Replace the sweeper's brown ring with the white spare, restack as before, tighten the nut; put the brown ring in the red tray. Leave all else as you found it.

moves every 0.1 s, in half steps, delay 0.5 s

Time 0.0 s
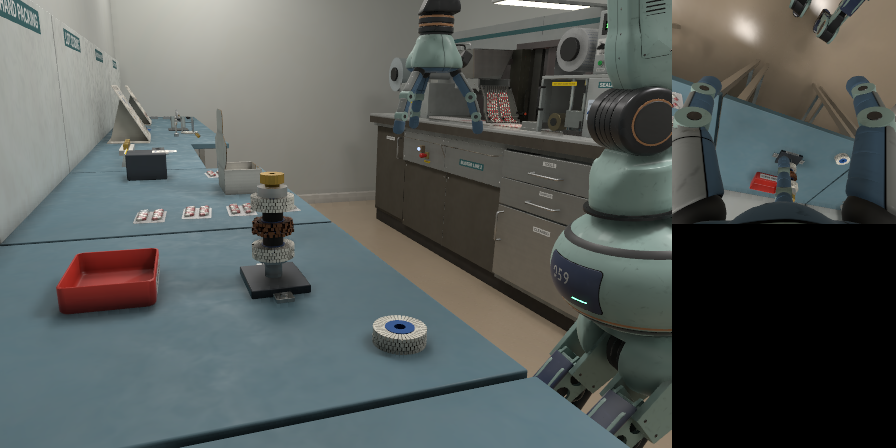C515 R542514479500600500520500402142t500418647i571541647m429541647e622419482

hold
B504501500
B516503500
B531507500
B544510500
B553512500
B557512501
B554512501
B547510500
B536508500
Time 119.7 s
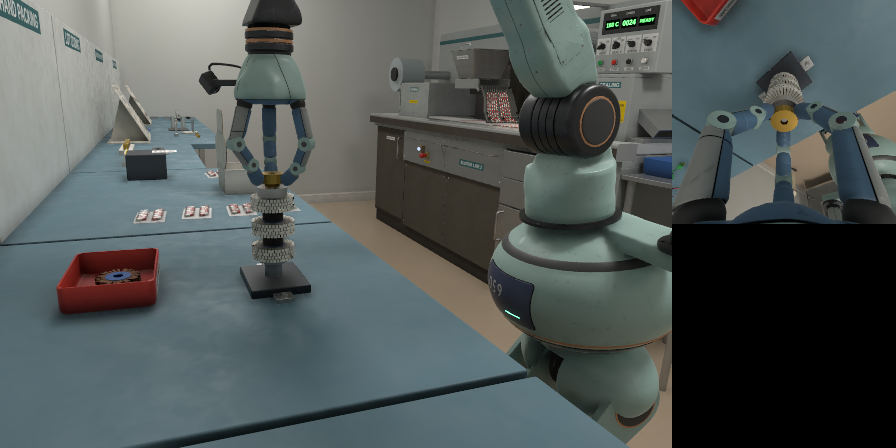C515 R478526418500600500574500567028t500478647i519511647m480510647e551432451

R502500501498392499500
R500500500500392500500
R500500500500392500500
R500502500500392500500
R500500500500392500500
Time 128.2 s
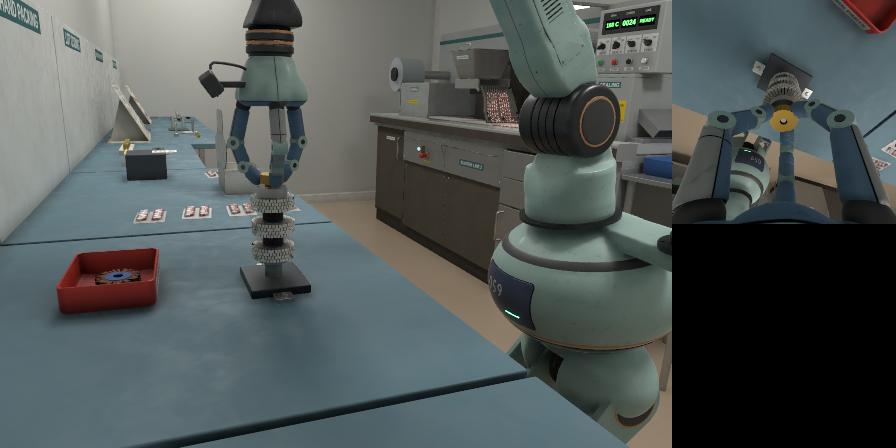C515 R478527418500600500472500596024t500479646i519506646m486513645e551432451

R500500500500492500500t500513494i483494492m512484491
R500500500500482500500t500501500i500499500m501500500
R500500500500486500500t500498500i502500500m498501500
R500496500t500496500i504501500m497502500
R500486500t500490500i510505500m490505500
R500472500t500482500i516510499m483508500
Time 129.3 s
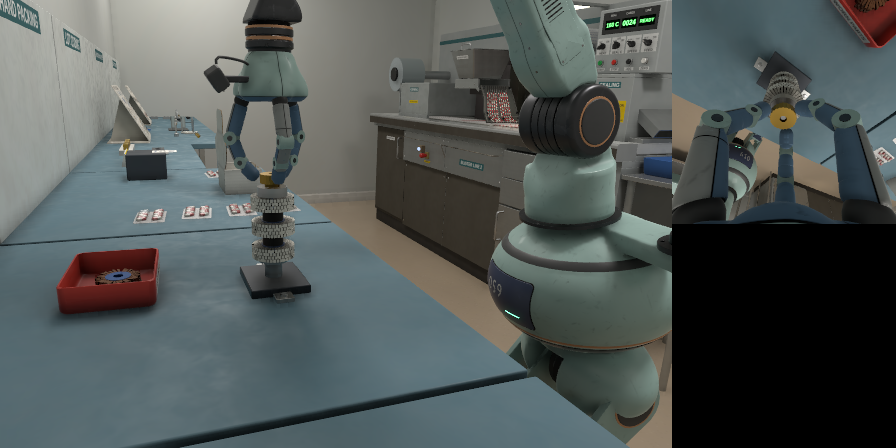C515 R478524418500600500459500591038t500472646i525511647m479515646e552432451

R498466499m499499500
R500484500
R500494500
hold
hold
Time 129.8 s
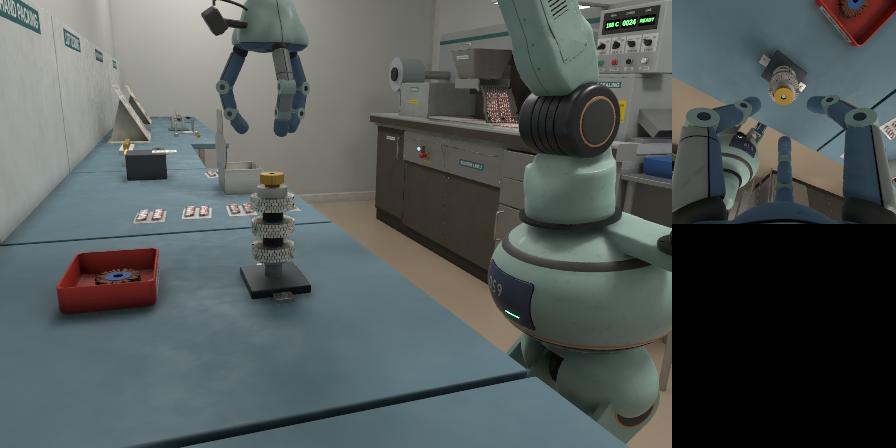C515 R478509418500600500459500591059t500462646i533519646m468520646e555429453

hold
hold
hold
hold
hold
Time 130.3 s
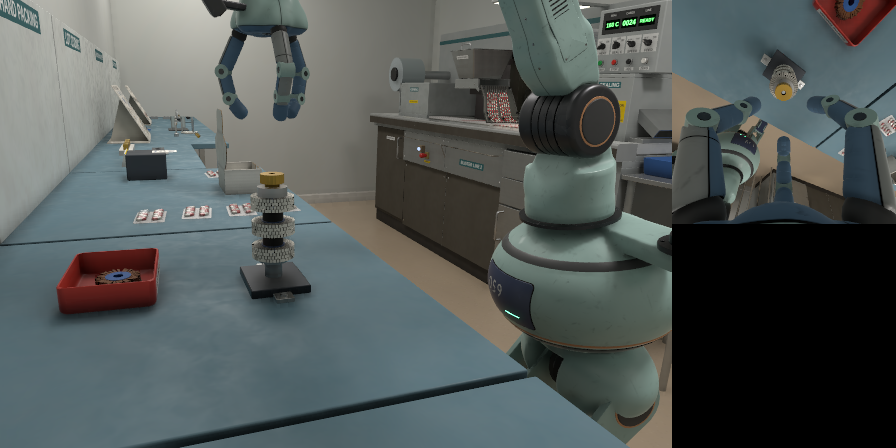C515 R478505418500600500459500591060t500462646i533519646m467519646e556429453

hold
hold
hold
hold
hold
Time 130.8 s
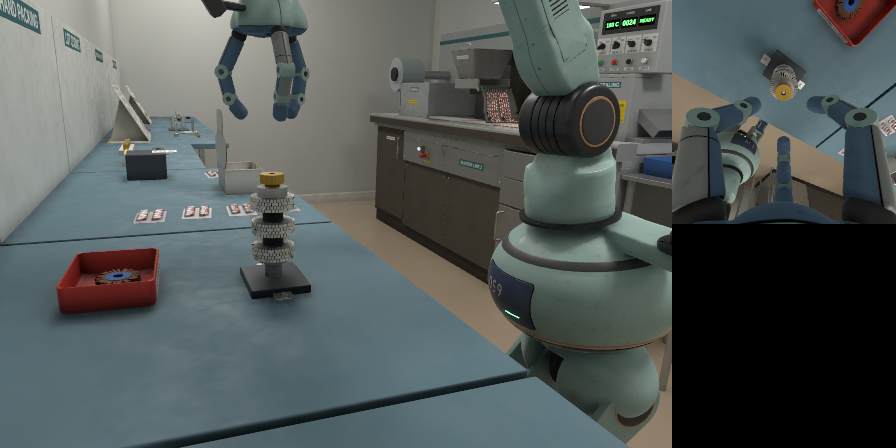C515 R478505418500600500459500591060t500462646i533519646m467519646e556429453

hold
hold
hold
hold
hold
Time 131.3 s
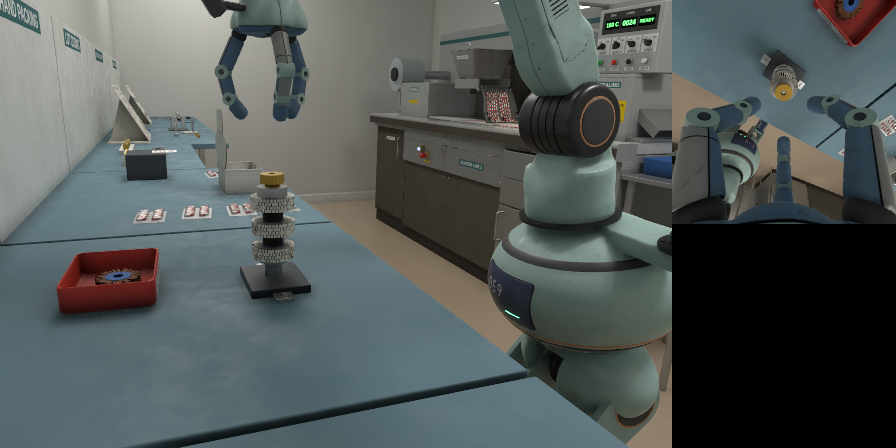C515 R478505418500600500459500591060t500462646i533519646m467519646e556429453

done
